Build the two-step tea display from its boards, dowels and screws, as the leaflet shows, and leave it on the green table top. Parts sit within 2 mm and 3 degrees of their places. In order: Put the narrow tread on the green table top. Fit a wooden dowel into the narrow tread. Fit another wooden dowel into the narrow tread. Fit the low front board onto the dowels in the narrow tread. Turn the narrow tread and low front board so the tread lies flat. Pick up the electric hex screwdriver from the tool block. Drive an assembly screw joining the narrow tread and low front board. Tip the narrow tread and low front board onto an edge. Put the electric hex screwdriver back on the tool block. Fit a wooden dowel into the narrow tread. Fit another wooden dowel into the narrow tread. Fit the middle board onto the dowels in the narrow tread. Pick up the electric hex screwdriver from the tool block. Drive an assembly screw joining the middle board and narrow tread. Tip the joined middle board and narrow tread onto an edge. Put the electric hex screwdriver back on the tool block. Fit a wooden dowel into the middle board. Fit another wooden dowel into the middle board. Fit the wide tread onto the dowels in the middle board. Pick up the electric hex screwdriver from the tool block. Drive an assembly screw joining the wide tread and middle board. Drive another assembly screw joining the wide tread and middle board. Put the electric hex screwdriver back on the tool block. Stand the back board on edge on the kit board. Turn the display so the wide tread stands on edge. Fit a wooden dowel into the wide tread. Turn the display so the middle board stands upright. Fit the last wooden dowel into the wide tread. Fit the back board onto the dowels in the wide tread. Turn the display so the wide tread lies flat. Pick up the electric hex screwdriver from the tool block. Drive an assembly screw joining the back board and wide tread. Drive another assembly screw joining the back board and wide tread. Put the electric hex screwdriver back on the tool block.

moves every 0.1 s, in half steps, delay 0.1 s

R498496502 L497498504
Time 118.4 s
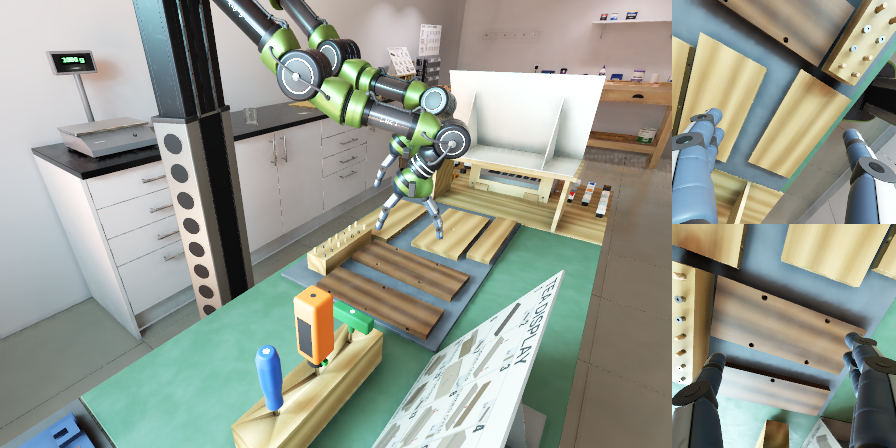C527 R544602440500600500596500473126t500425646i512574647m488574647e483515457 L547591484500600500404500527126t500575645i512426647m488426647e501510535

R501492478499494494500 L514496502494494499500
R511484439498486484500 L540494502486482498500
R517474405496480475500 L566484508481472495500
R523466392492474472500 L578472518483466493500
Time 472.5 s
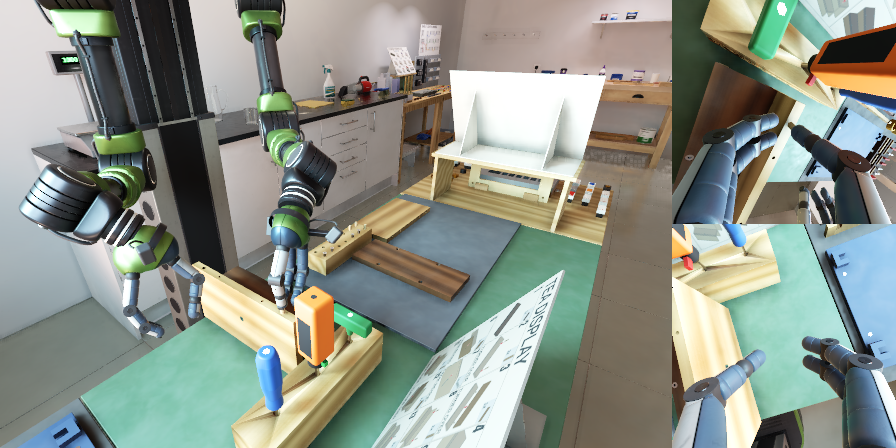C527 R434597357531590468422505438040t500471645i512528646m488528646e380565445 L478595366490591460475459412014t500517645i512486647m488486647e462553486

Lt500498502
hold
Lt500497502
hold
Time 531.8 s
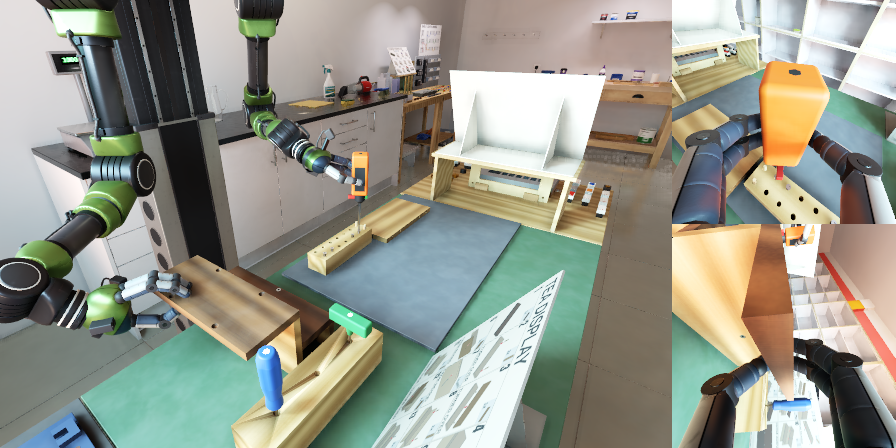C527 R432597371595499530499400500008t500487644i512512646m488512646e380565439 L514579466591540489489499401035t500527645i512475645m488475645e432555569

hold
hold
L500506502
hold
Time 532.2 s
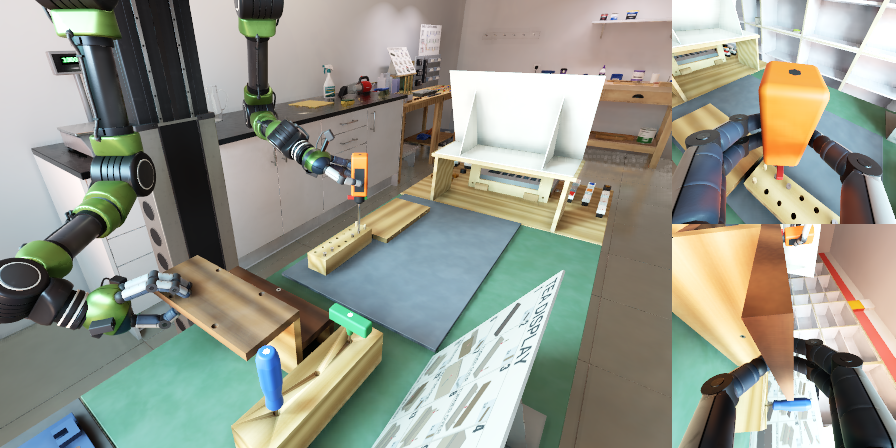C527 R432597371595499530499400500008t500487644i512512646m488512646e380565439 L514580466591540489489499401035t500527645i512475645m488475645e432555570

L500506502
hold
hold
hold
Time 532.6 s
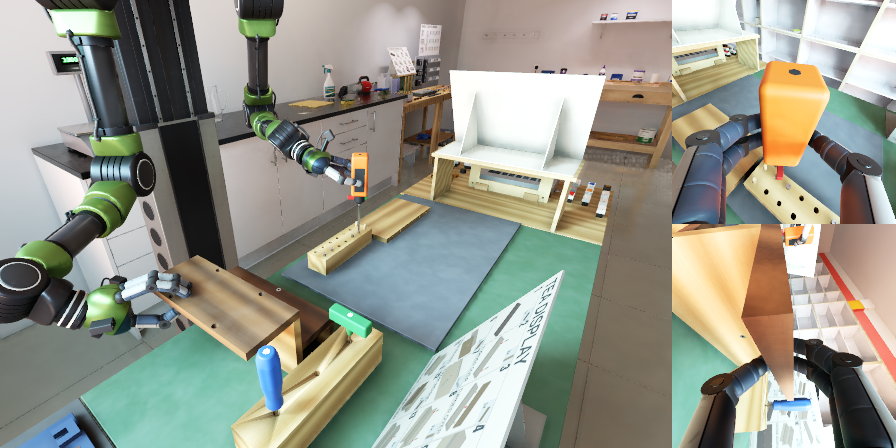C527 R432597371595499530499400500008t500487644i512512646m488512646e380565439 L514580466591540489489499401035t500527645i512475645m488475645e432555570

hold
hold
hold
hold
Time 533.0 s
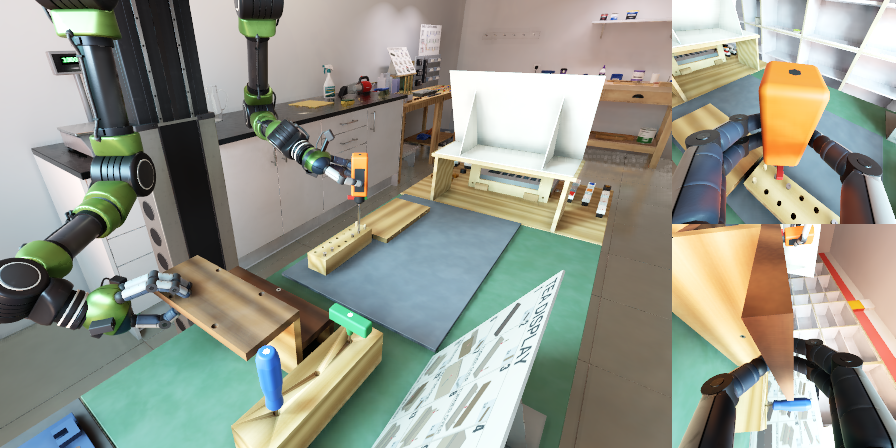C527 R432597371595499530499400500008t500487644i512512646m488512646e380565439 L514580466591540489489499401035t500527645i512475645m488475645e433555570

L500498502
L502488502t500458477i500533486
L502470502
L502450502
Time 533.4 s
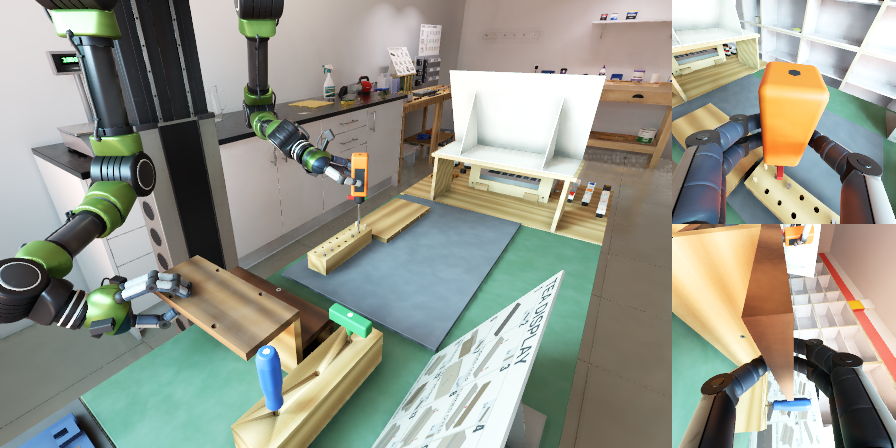C527 R432597371595499530499400500008t500487644i512512646m488512646e380565439 L514579466591541489489499401035t500527645i512475645m488475645e432555569

L498440502
L496438497
L487436480500502500500
L476432456500504500500
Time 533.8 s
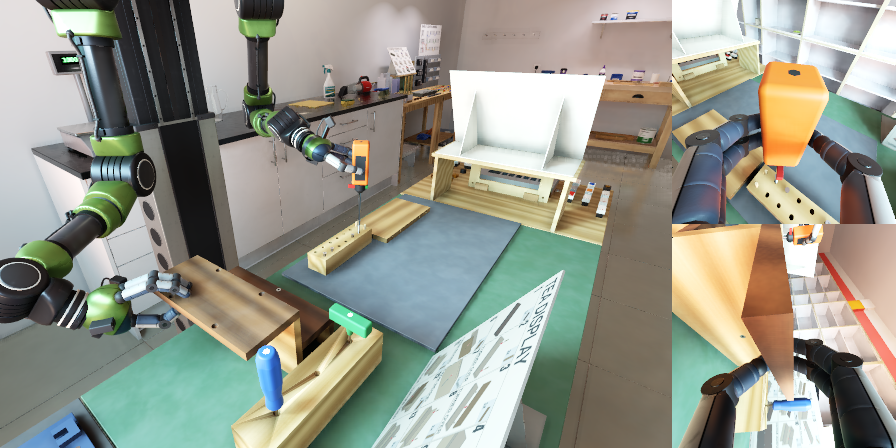C527 R432597371595499530499400500008t500487644i512512646m488512646e380565439 L514570466591541489489499401035t500527645i512475645m488475645e432555569

L462432431500506500500
L455434414500506500500
L448438403500508500500
L447442397500508500500
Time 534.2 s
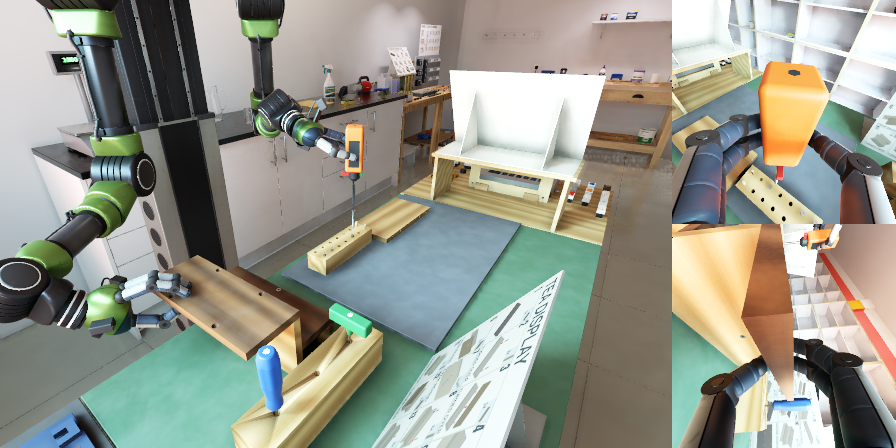C527 R432597371595499530500400500008t500487644i512512646m488512646e380565439 L509559455590541487486499401035t500526645i512475645m488475645e441560561

L445448394500508500500
L443454394500508500500
L441460394500508500500
L442462392500510500500
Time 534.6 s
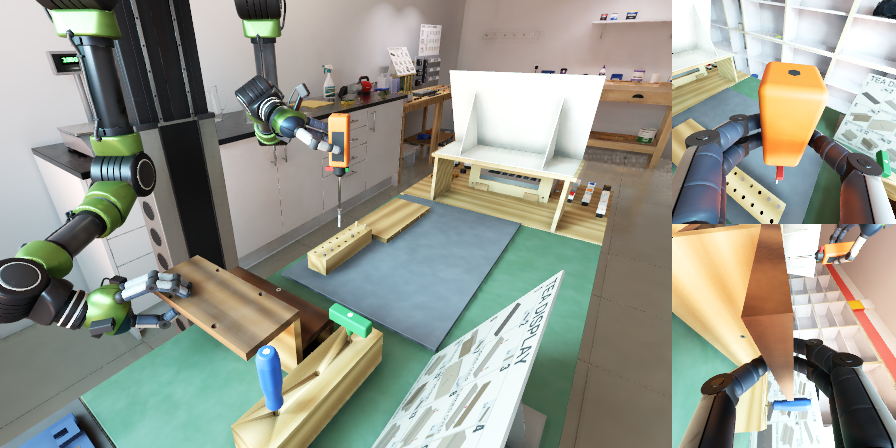C527 R432597371595499530500400500008t500487644i512512646m488512646e380565439 L498548434590541482481499402035t500526645i512475645m488475645e449565535

L442464392498510500500
L442468390498510500500
L442472390500510500500
L442474390500510500500
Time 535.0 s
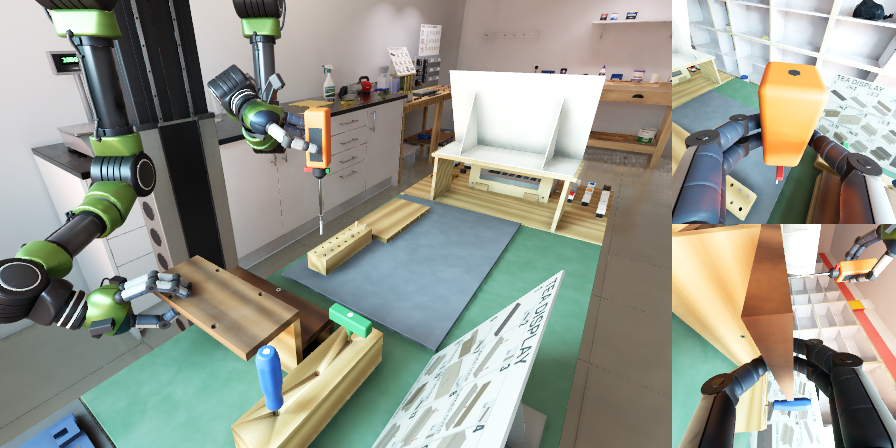C527 R432597371595499530499400500008t500487644i512512646m488512646e380565439 L488543413589540477475499403035t500526645i512475645m488475645e447564515

L442478390500510500500
L442484390498510502500
L442490390498510502500
L442496390498510500500
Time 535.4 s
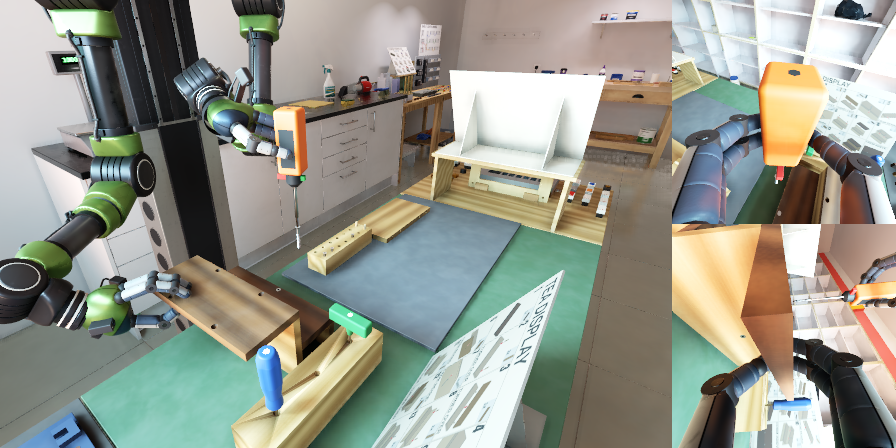C527 R432597371595499530499400500008t500487644i512512646m488512646e380565439 L477540392587540472470499405035t500526645i512475645m488475645e444559497

L442506392500510500500
L445512398500510500500
L462510431
hold
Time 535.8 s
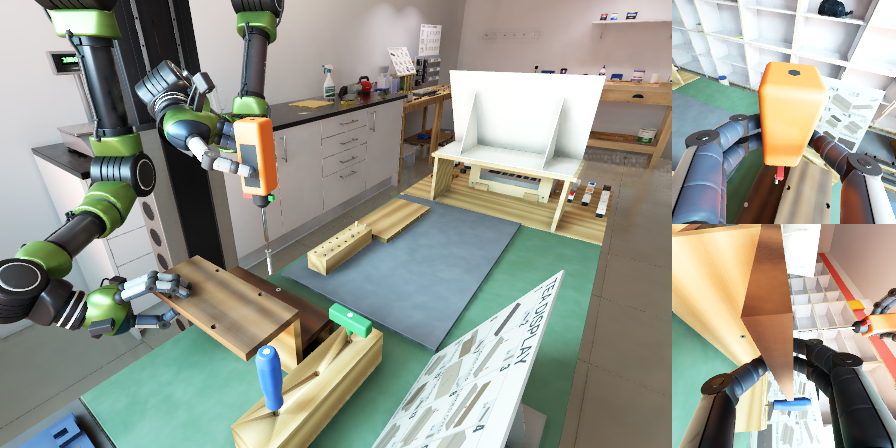C527 R432597371595499530499400500008t500487644i512512646m488512646e380565440 L467541372586540468465500406035t500526645i512475645m488475645e440552484

hold
L501498504
hold
hold
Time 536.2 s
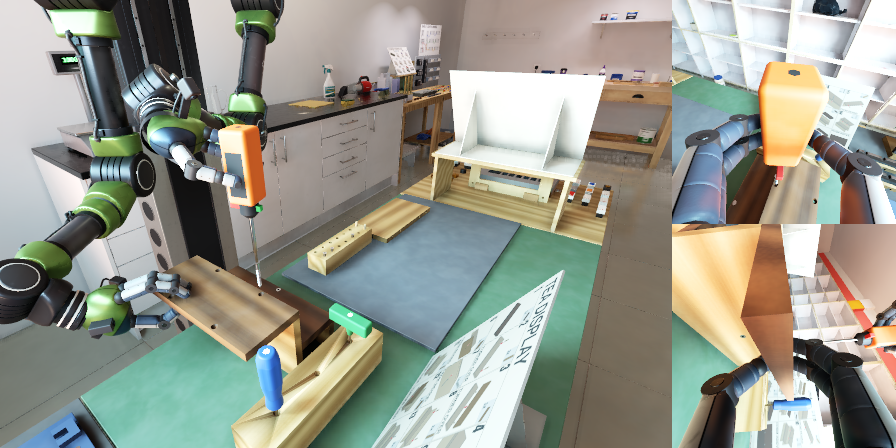C527 R432597371595499530499400500008t500487644i512512646m488512646e380565440 L466541370585540467464499407035t500526645i512475645m488475645e440552483

hold
L497508504
L497518504
L497522504
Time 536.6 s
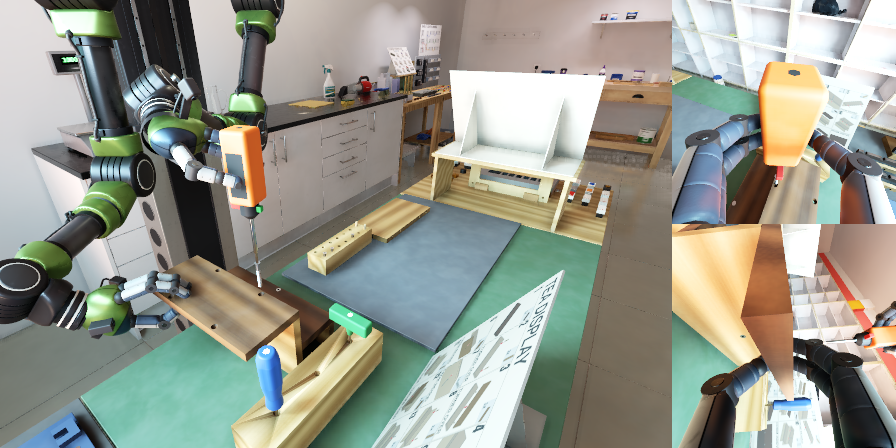C527 R432597371595499530499400500008t500487644i512512646m488512646e380565440 L466542370585540467464499407035t500526645i512475645m488475645e440552484

L497518504
Rt500536476i500465477 L497516504
L499514504
L499508504
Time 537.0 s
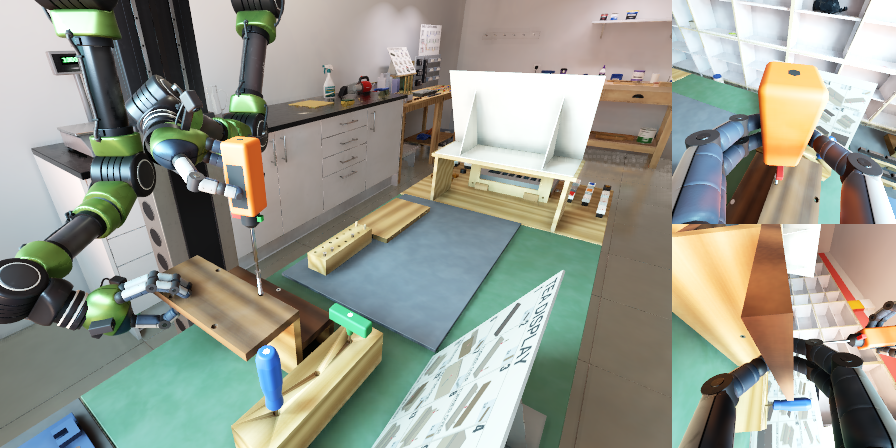C527 R432597371595499530499400500008t500487644i512512646m488512646e380565440 L466546370585540467464499407035t500526645i512475645m488475645e440553485

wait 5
L499496504
hold
hold
hold
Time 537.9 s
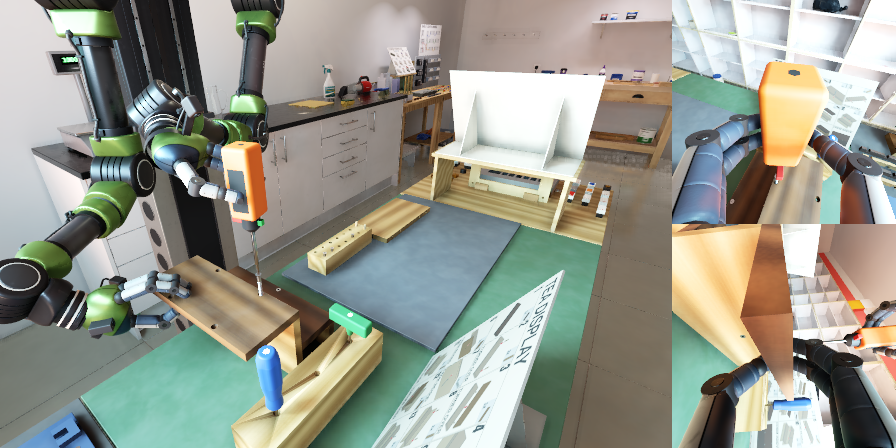C527 R432597371595499530499400500008t500487644i512512646m488512646e380565440 L466547370585540467464499407035t500526645i512475645m488475645e440553485

L499508504
L499516504
L499518504
L499512504
hold
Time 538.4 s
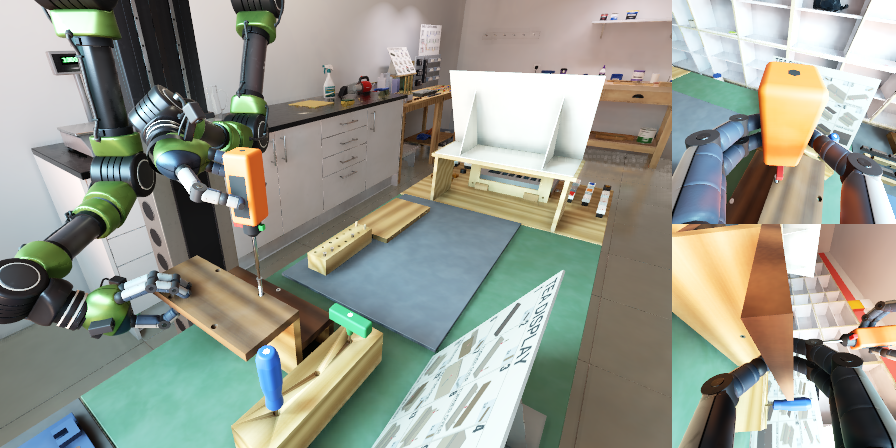C527 R432597371595499530499400500008t500487644i512512646m488512646e380565440 L466550370585540467464499407035t500526645i512475645m488475645e440554486

L499508504502500502500
L499510504
L500512502
L499514504502500502500t500458476i500533487m500534485
